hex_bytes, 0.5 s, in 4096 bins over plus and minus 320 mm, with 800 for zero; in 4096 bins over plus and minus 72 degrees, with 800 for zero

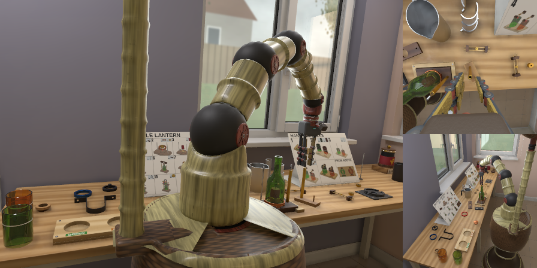R 487 297 1231, 0 100 0, 93 0 36, 30. Base. Camera 486, 1 16 99, 100 -6 0

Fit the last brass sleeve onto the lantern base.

8018008CF800800800C50800800800
